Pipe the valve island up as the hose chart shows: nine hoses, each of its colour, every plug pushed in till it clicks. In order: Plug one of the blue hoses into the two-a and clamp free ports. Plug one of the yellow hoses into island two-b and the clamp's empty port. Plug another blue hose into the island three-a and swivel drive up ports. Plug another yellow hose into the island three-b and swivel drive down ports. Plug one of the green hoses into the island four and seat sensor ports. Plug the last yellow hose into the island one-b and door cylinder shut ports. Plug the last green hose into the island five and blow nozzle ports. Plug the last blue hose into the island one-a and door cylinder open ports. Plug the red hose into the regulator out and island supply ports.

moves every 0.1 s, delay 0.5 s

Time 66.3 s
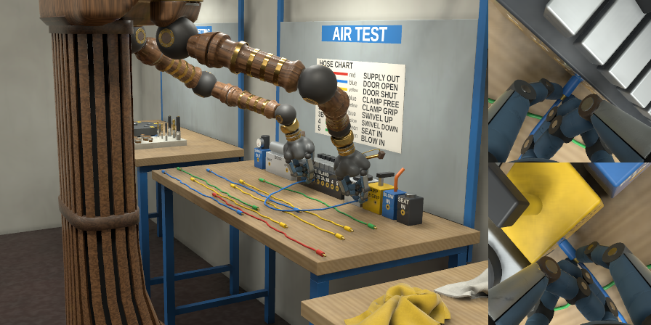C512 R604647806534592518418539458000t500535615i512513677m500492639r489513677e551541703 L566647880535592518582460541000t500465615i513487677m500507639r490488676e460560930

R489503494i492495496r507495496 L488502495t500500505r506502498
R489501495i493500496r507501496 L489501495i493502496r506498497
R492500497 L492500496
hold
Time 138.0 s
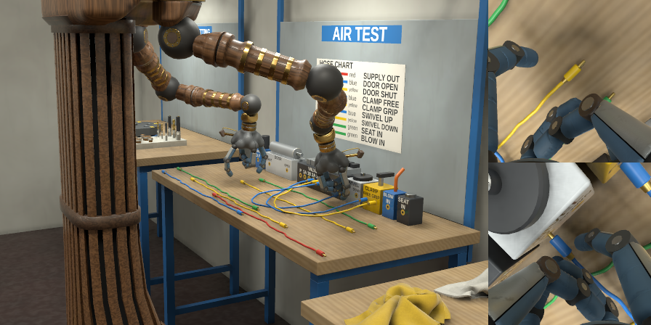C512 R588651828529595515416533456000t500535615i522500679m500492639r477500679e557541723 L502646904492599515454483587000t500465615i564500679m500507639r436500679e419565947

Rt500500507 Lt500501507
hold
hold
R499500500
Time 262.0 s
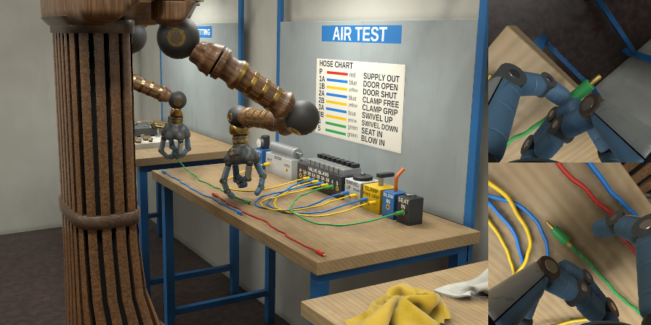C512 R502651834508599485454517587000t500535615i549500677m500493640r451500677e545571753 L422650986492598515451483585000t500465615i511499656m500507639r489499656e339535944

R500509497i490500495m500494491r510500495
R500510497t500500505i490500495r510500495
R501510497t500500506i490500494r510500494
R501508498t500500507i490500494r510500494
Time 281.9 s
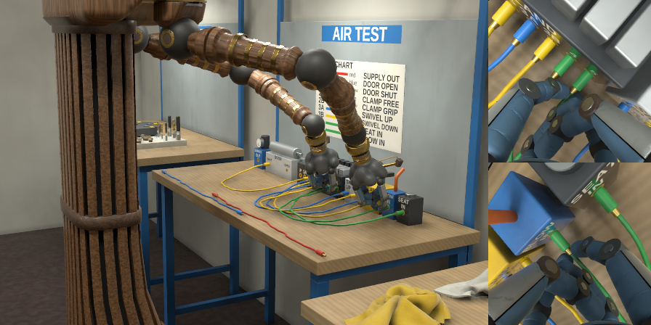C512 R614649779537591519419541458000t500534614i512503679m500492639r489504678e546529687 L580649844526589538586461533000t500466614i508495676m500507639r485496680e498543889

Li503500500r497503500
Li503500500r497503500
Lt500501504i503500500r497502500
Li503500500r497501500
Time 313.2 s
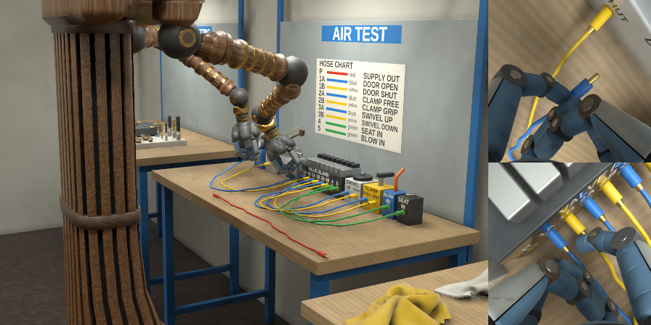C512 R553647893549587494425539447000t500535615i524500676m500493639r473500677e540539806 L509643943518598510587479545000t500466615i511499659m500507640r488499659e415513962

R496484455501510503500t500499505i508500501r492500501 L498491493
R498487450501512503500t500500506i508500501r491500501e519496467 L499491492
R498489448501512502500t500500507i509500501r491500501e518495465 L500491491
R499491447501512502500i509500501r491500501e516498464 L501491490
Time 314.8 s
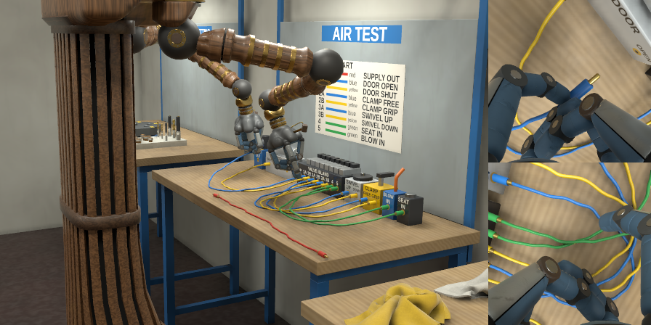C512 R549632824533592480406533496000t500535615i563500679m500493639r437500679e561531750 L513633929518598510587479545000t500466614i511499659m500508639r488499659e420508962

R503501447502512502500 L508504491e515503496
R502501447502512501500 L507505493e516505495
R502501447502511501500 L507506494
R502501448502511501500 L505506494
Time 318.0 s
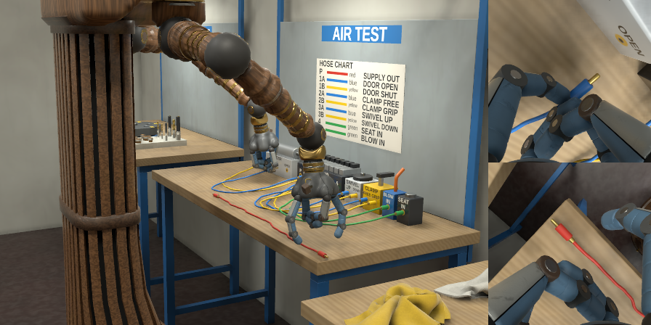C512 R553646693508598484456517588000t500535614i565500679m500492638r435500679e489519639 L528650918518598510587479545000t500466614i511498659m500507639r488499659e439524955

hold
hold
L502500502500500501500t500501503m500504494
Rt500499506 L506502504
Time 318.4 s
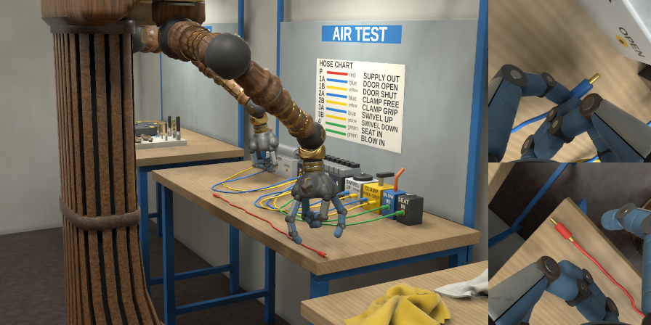C512 R553646693508598484456518588000t500535615i565500679m500493639r435500679e490519639 L527650918518598510587479545000t500466614i511498659m500508639r488499659e439524955

L510503506499499502500t500501504
Rt500499507 L513504508498499503500
L514504509498500503500t500500505
L512504508498500502500t500500506
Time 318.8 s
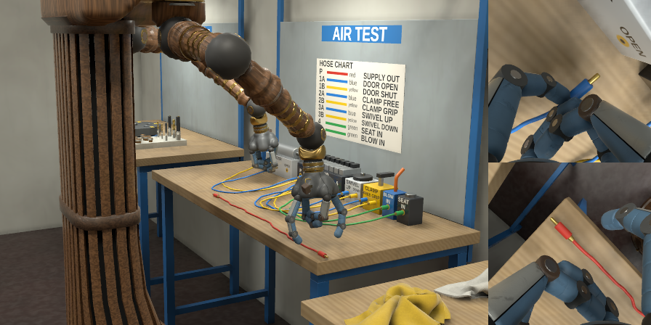C512 R553646693508598484456518588000t500535614i565500679m500492638r435500679e490519639 L527650918518598510587479545000t500466614i511498659m500507640r488499659e438524955

L508502506
L506500504
Rt500499506 L504499503
L503499503501500499500
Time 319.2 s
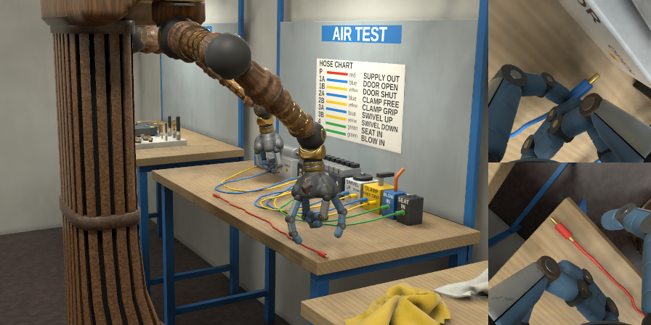C512 R553646693508598484456518588000t500535615i565500679m500493639r435500679e490519639 L533652921514599508587484546000t500466614i511498659m500508639r488499659e443525953

Rt500499507 L503499503502500497500
L502497502503500495500e499497501
L502497503503500495500
L504497503502500496500
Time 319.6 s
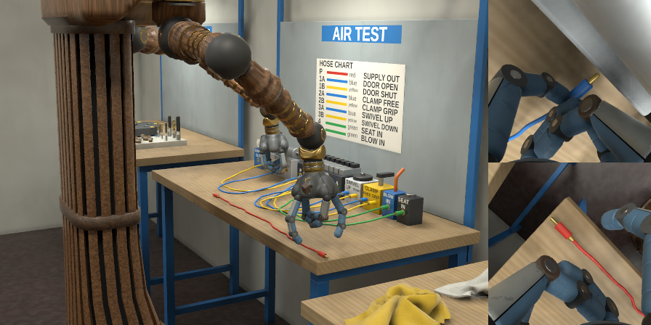C512 R553646693508598484456518588000t500535614i565500679m500493638r435500679e490519639 L537653923513599507588486546000t500465615i511498659m500507640r488499659e446527951

L505498503t500501505i496501497m500504494
Rt500499506 L504498503t500501506
L502499502500500499500t500501507
Rt500499507 Lt500501506r504503497
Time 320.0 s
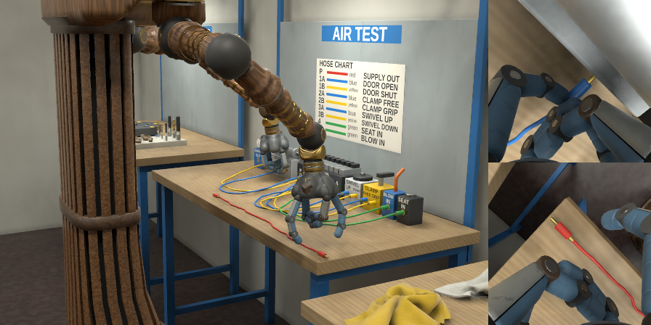C512 R553646693508598484456517588000t500535614i565500679m500493638r435500679e490519639 L538653924517598510587480545000t500465615i512497659m500507640r488497659e446527951

L498499500t500501503
L497499499500500499500t500502502
hold
hold
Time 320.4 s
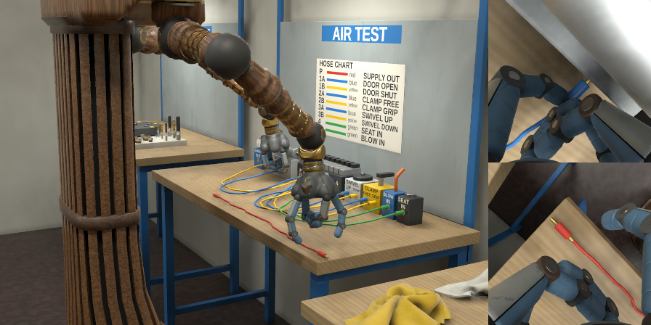C512 R553646693508598484456518588000t500535615i565500679m500493639r435500679e490519639 L540652925520597511586478545000t500465615i512496659m500507640r488496659e445526951

Rt500499506
hold
Rt500499507 Lt500500506i505500503m500504494r495500503
Lt500499507i506501504r494501504
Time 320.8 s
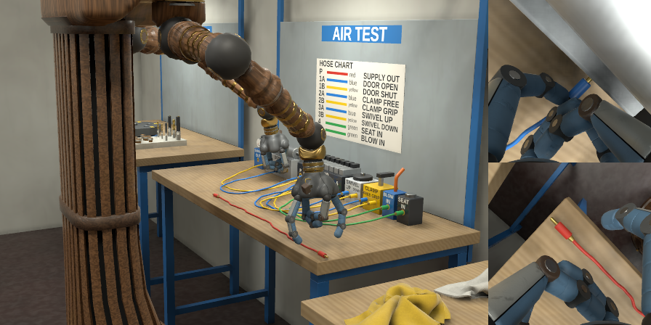C512 R553646693508598484456518588000t500535614i565500679m500492638r435500679e490519639 L539653925521597511586477545000t500466614i512497659m500507639r488497659e445527952

Li506503504r494503504
Li503502503r497502503
Lt500502503i497501500m500504494r503501500
Rt500499506 L498499500i497500500m500504494r503500500
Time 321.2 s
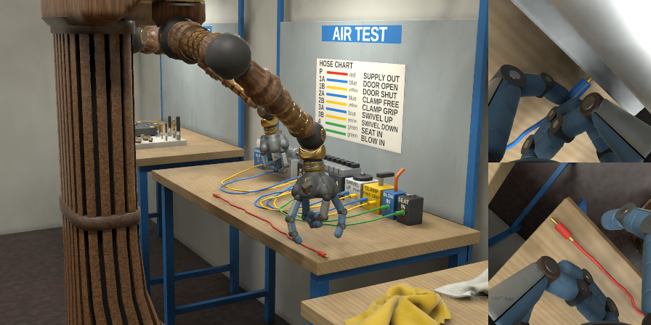C512 R553646693508598484456518588000t500535615i565500679m500493639r435500679e490519639 L539653925521597511586477545000t500466614i512497659m500508639r488497659e445527952

Li497500500r503500500
Rt500499507 Li497500500r503500500
Lt500500504i497501500r503500500
Lt500500505i497501500m500504494r503500500
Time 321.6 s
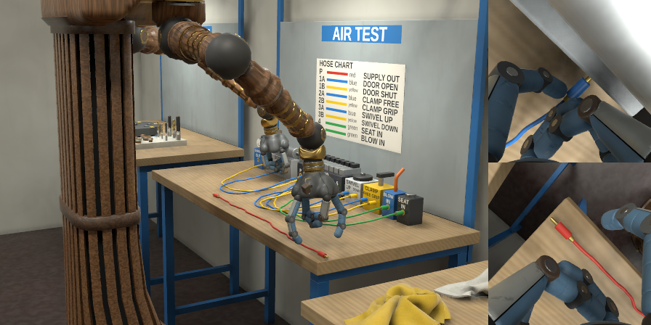C512 R553646693508598484456518588000t500535614i565500679m500492638r435500679e490519639 L539652925521597511586477545000t500465615i518500664m500507640r482500664e445527952

Lt500500506i497501500r503500500
Lr503501500
Rt500499506 Lt500500507i497501500
Li493501500m500508489r507501500
Rt500499507 L499499500501500499500t500501506m500508489
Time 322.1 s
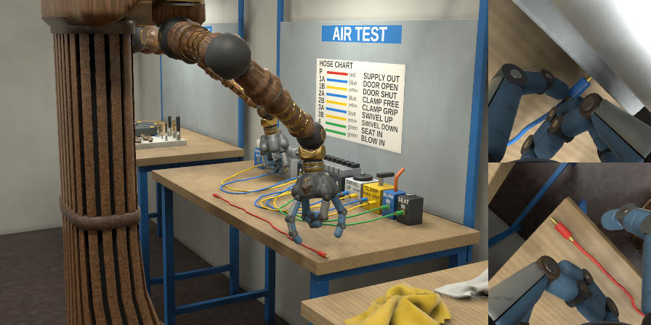C512 R553646693508598484456518588000t500535615i565500679m500493638r435500679e490519639 L539652924521597511586477545000t500466615i514500664m500507639r486500664e444527952

L498499500502500497500t500501505i493501500r507501500
L497499500502500496500i492501500r507501500
L496498500502500495500i493501500m500508489r505501500
L496497500503500495500t500500506i496500501r502500502
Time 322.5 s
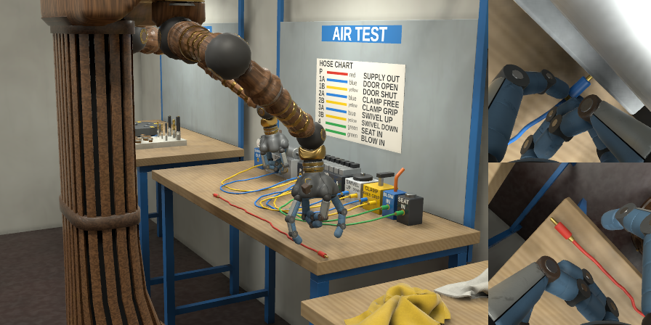C512 R553646693508598484456518588000t500535615i565500679m500493639r435500679e490519639 L539652924521597511586477545000t500465615i514500666m500507640r487500665e444526952

Rt500499506 L497497499503500495500
L496497498503500495500e494502502
Rt500499507 L496497499503500494500t500501507i516500507r485500507e494501502
L497497499502501495500i516499508r484499508e493503502
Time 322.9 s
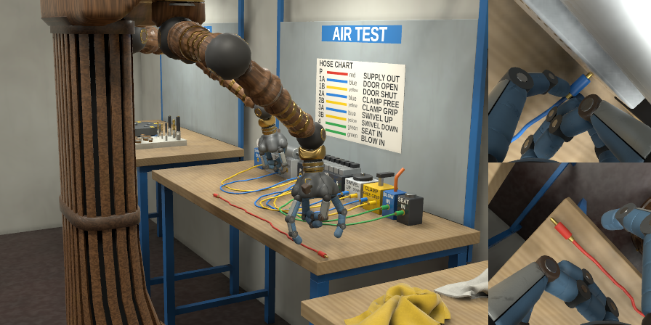C512 R553646693508598484456517588000t500535614i565500679m500493638r435500679e490519639 L539651924525596513585472544000t500465615i513500671m500507639r487500670e443526953

R498499500 L497497499501501497500t500501505i516499507r484499507
Li503500502r497500502
Li497500499r503500499
Rt500499506 Lt500500506i495500499r506500499
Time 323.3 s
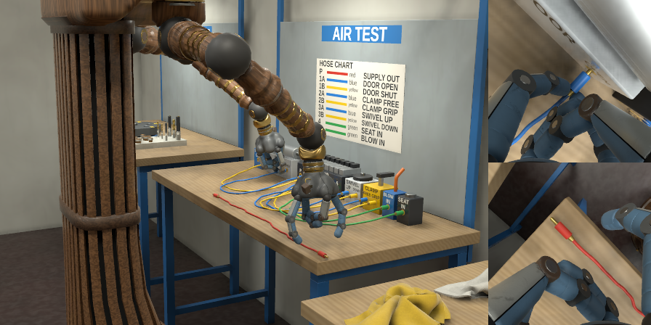C512 R553646693508598484456518588000t500535615i565500679m500493639r435500679e490519639 L538650924532593518583463543000t500465615i513500673m500507639r487500673e439527954

Li496500499
Rt500499507 Lt500500507i493500500r507500500
Li492500500r508500500
Li492500499r509500499
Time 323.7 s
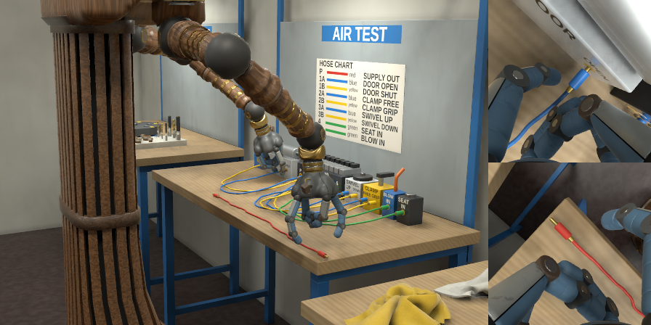C512 R553646693508598484456518588000t500535614i565500679m500493638r435500679e490519639 L538649923536591519581460542000t500466615i528500680m500508639r472500680e437528955

Li489500496r511500496
Lt500501505i488500495r512500495
Rt500499506 Li488500495r512500494
Li488501494r513501494
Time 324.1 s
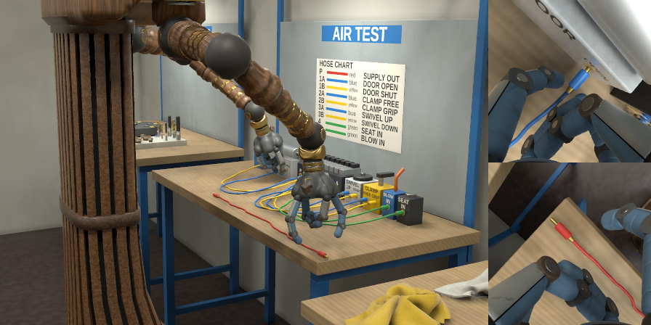C512 R553646693508598484456518588000t500535615i565500679m500493639r435500679e490519639 L538649924536591519581460542000t500465615i521500680m500508639r479500679e437528955

Rt500499507 Li488501494r513501493
Lt500500507
hold
hold
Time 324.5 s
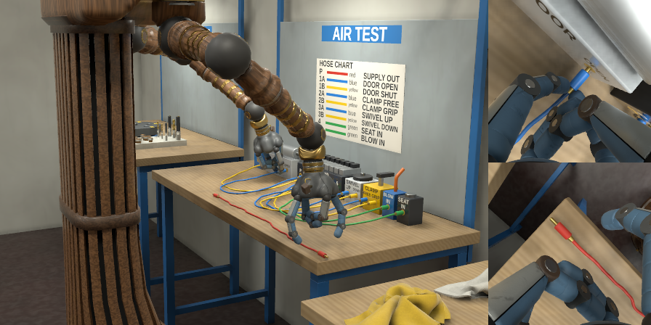C512 R553646693508598484456518588000t500535614i565500679m500493638r435500679e490519639 L538649924536591519581460542000t500465615i512500678m500507639r488500678e437528955

hold
Rt500499506
hold
Rt500499507 L500499501
L502499502
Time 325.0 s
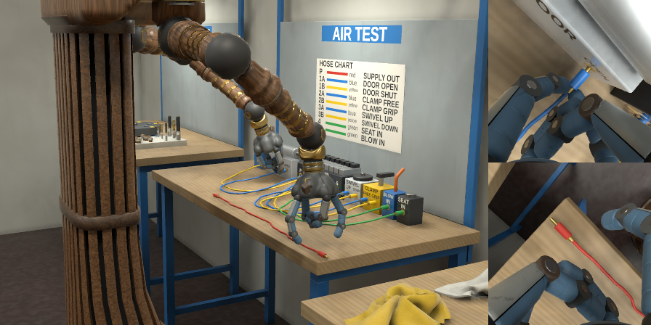C512 R553646693508598484456518588000t500535614i565500679m500493638r435500679e490519639 L537649924536591519581460542000t500465615i512500678m500508639r489500678e437528955

L505498503
L506497504
L508497505
Rt500499506 L509498506
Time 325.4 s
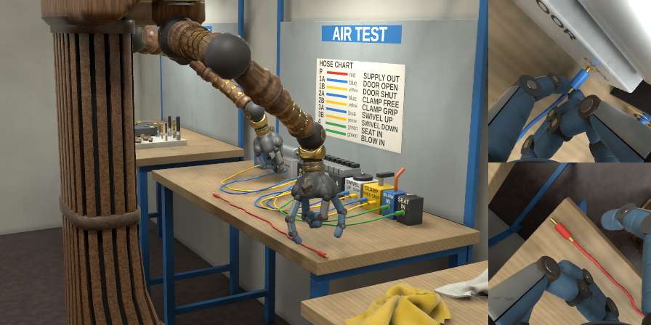C512 R553646693508598484456518588000t500535615i565500679m500493639r435500679e490519639 L537649924536591519581460542000t500465615i512500678m500507639r489500678e437528955

L509498506
Rt500499507 L510497507
L511497508t500501505
L512497508501500498500
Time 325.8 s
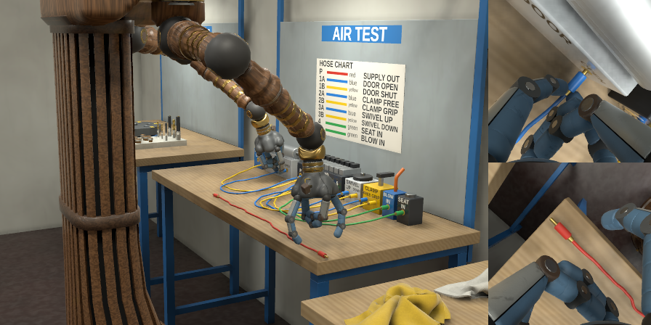C512 R553646693508598484456518588000t500535614i565500679m500493638r435500679e490519639 L539649924535592518582460542000t500465615i512495678m500507639r489495678e438527955

L512498508
L509499506
Rt500499506 L509499506t500500507
hold
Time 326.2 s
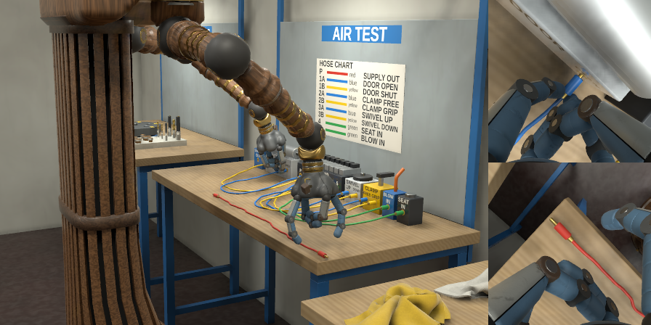C512 R553646693508598484456518588000t500535615i565500679m500493639r435500679e490519639 L541648925535592518582461542000t500465615i512489678m500507639r489490677e439527954

Rt500499507
hold
L507499505t500501506m500504495
L504500504t500502503i493509497m500504494r507509497
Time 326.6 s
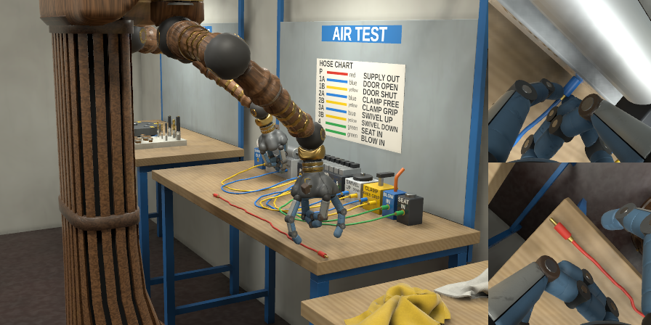C512 R553646693508598484456518588000t500535614i565500679m500493638r435500679e490519639 L542647926535592518582461542000t500466615i512487677m500508639r489487677e440526954

L501501502m500504494
Rt500499506 L495502498
L490503495
Rt500499507 L489503495t500500504i492504496r508504496
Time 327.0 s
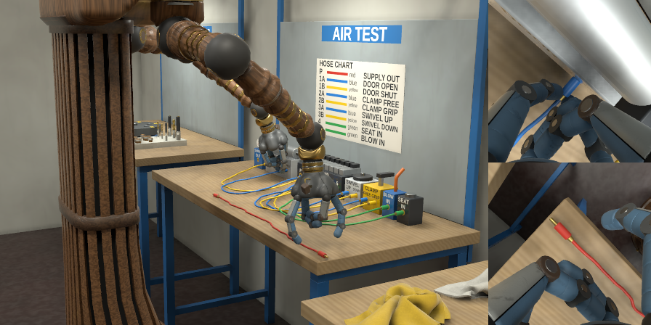C512 R553646693508598484456518588000t500535615i565500679m500493639r435500679e490519639 L542647926535592518582461542000t500465615i512486677m500507639r489487677e441526954

L490502495
hold
L495501497
hold
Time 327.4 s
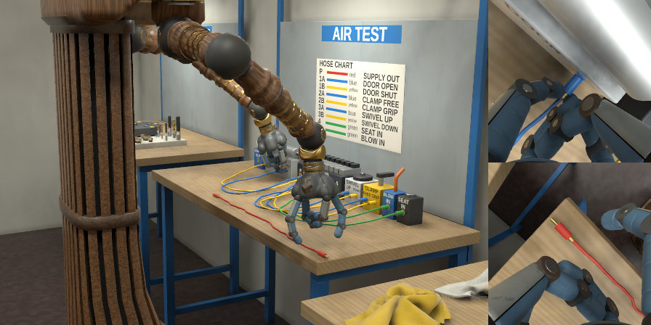C512 R553646693508598484456518588000t500535615i565500679m500493639r435500679e490519639 L541648925536591519581460542000t500466614i512491678m500508639r489492678e439527954

Rt500499506 Lt500501503r507500496
Li503500500r497500500
Rt500499507
Lt500501504i503500500r497499500
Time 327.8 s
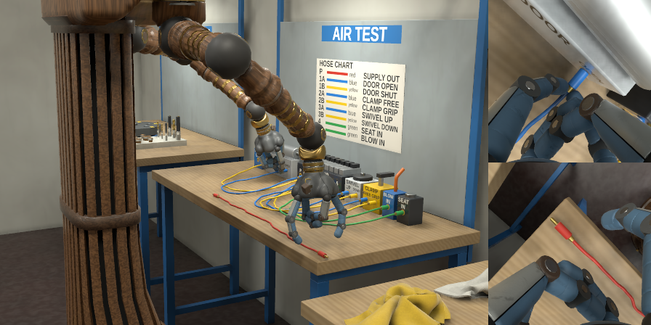C512 R553646693508598484456518588000t500535614i565500679m500493638r435500679e490519639 L539648924537591519581459541000t500466614i512497678m500508639r489497678e437528955

Li503500500r497500500
Lt500500505i503502500r497502500
Lt500500506i503502500r497502500
Rt500499506 Lt500500507i503502500r497502500
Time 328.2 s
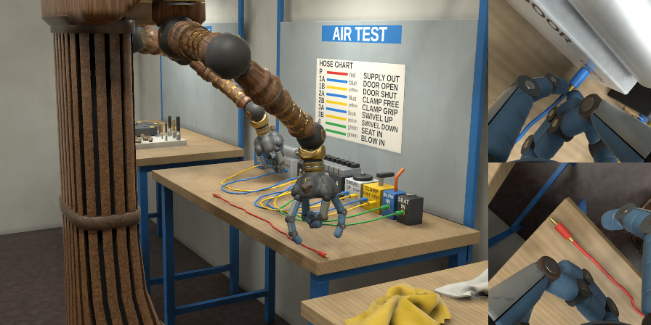C512 R553646693508598484456518588000t500535615i565500679m500493639r435500679e490519639 L538649924537591519581459542000t500466614i514497678m500508640r489497677e437528955

Lt500500507i503501500r497501500
Rt500499507 Li503501500r497501500
Lt500502503i503501500m500504494r497501500
Li503500500r497501500
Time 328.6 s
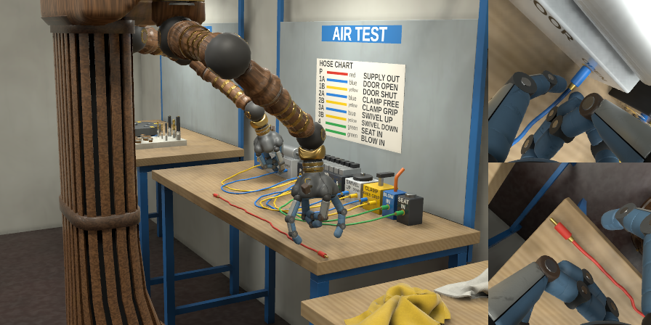C512 R553646693508598484456518588000t500535614i565500679m500493638r435500679e490519639 L538649924536591519581459542000t500466614i517498678m500508639r485498677e437528955

Li503500500r497500500
Li503500500r497500500
Rt500499506 L498499501t500500507i507500500m500508489r493500500
Rt500499507 L497496500i507500500r493500500
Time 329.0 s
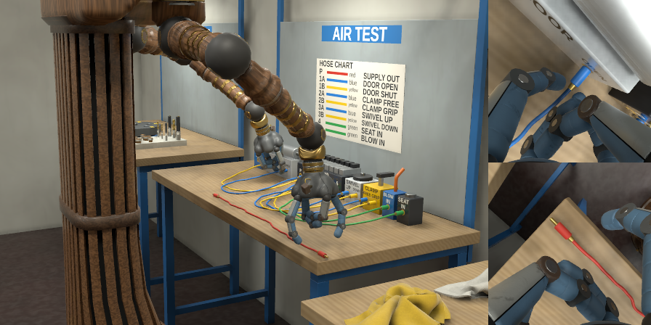C512 R553646693508598484456518588000t500535615i565500679m500493639r435500679e490519639 L538649924536591519581459542000t500465615i520500678m500507640r482499677e437528955

Rt500499507 L496491499t500500507i507500499r493500499
L494485497500499500500i507500499m500508489r492500500
L492480494500498500500i508500500r491500500
L488477489499495501500t500500505i510500501m500508488r490500501
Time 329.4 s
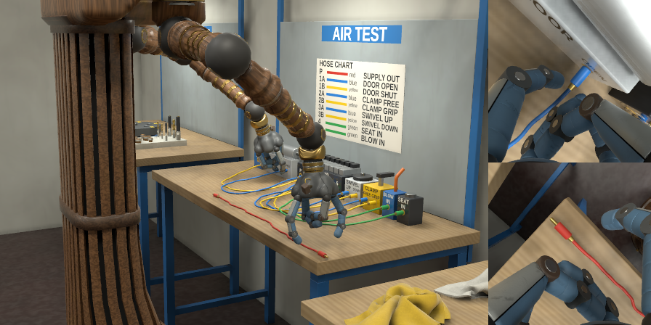C512 R553646693508598484456518588000t500535615i565500679m500493639r435500679e490519639 L538649924536591519581459542000t500466614i524500678m500508639r479500677e437528955

L484476485499491501500i511500501r489500501
Rt500499506 L481479480499487502500i511500501r488500502
Rt500499507 L478483475498484502500i512500501r488500501
Rt500499507 L477487472498483502500t500500506i512500501r487500501
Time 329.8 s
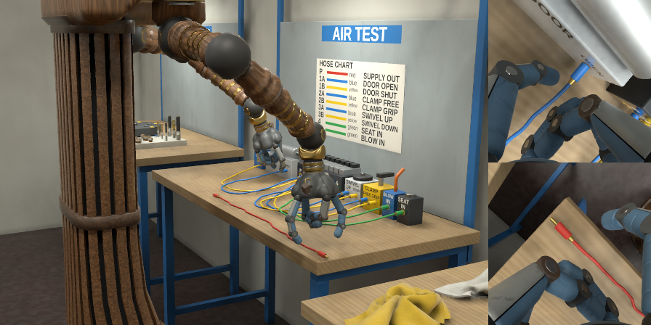C512 R553646693508598484456518588000t500535615i565500679m500493639r435500679e490519639 L536644923536591520581459542000t500466615i532500677m500508640r470500676e435526956

L477491471498482502500t500500507i512500501r488500501e512507495
L477496470498482502500i512500500r487500501e515511493
L478499469498482502500i511500500r488500500e515519491
L478502467498482502500
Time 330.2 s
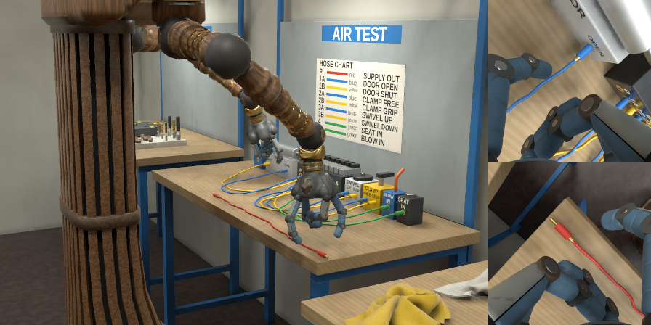C512 R553646693508598484456518588000t500535615i565500679m500493639r435500679e490519639 L529634915531592523574461555000t500466615i545500678m500508639r457500678e434522957

Rt500499506 L477503468498482502500t500501505m500508489
Rt500499507 L477503467498483502500
Rt500499507 L478503468498483502500
L478503468498482502500t500500506
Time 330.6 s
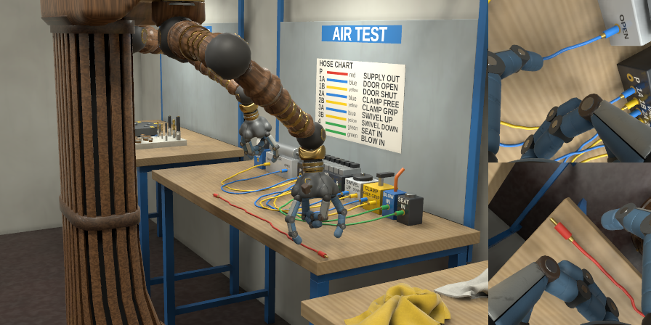C512 R553646693508598484456518588000t500535614i565500679m500493638r435500679e490519639 L519631903523593527557465574000t500465615i559500679m500508639r442500679e437525955

L477503468498482501500
L477503468497483501500t500500507
L478503468497483501500
Rt500499506 L478503469498483500500e511520486
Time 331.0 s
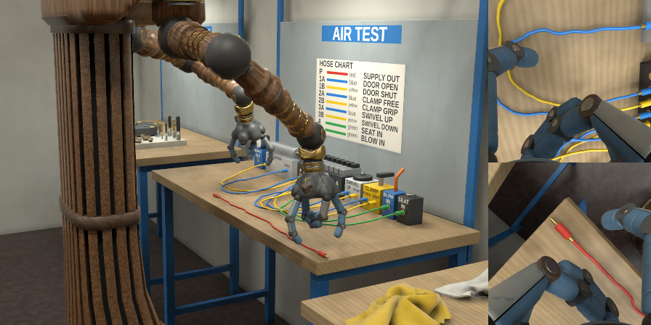C512 R553646693508598484456518588000t500535615i565500679m500493639r435500679e490519639 L509632888513595529536468588000t500466615i564500679m500508639r435500679e441536951

Rt500499507 L477503469498483500500e517508487
Rt500499507 L478503469497482501500e518504488
L479504470497482501500e518503488
L480506473497483500500m500507490e510510489
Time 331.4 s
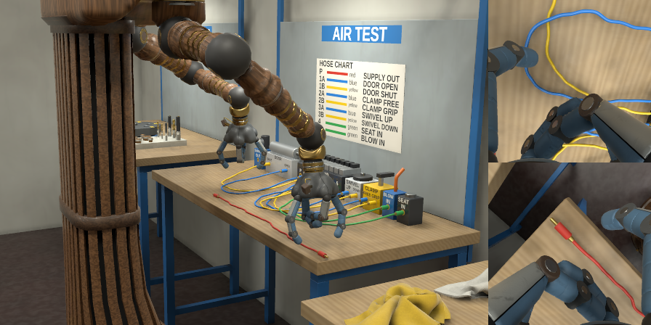C512 R553646693508598484456517588000t500536614i565500679m500493638r435500679e490519639 L499633874504596527511472595000t500465615i564500679m500508639r435500679e445548946

L483509477497483499500e505511491
L485513482497482499500e504508493
Rt500499506 L488516485497483500500e499512494
Rt500499507 L490516487497485500500e492519494
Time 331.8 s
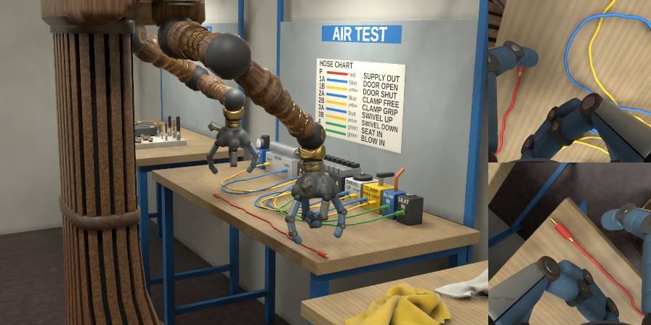C512 R553646693508598484456518588000t500535615i565500679m500493639r435500679e490519639 L489635860497597524485476596000t500465614i564500679m500508638r435500679e451554940

Rt500499507 L491513489498486499500e490519495
L493509493498490499500
L496506496499494499500
hold
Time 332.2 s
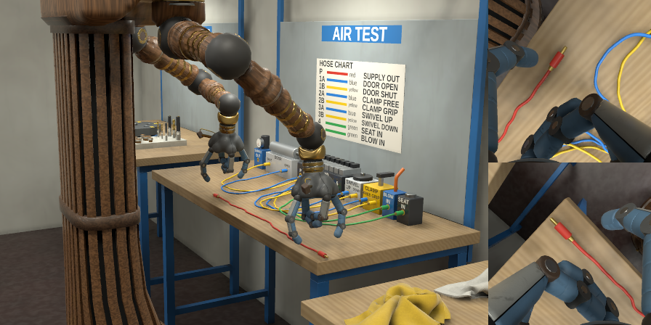C512 R553646693508598484456518588000t500535615i565500679m500493639r435500679e490519639 L482640851492598519459479589000t500465615i564500679m500508638r435500679e454558936

hold
Rt500499506
Rt500499507
Rt500499503m500499498 L498500500t500501502m500501498
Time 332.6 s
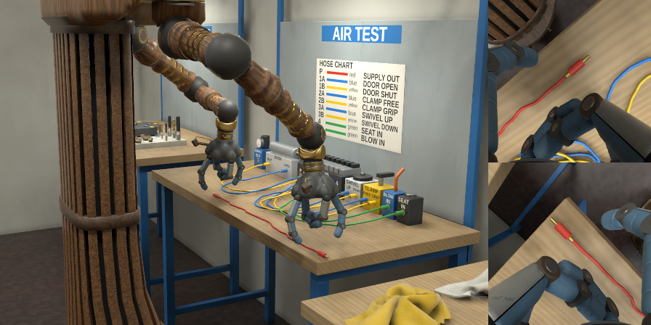C512 R553646693508598484456518588000t500535615i565500679m500493639r435500679e490519639 L479645846490598515444482581000t500465614i564500679m500508638r435500679e450565933

R498503500 L497505501499503500500
R498508500m500499498 L497509501499506500500t500500501
R498510501t500499502 L498511502500507500500t500500501
R499509501t500500501 L498510501500506500500t500501503m500501498
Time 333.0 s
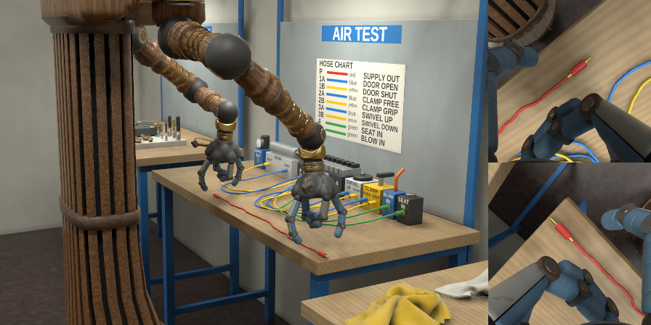C512 R553646693508598484456518588000t500535615i565500679m500493639r435500679e490519639 L479646846490598514443482580000t500465614i564500679m500508638r435500679e450566933

R499505500 L498506500500504500500t500501503m500501498
R498501500t500500501
Rt500499503m500499498 Lt500500501
hold
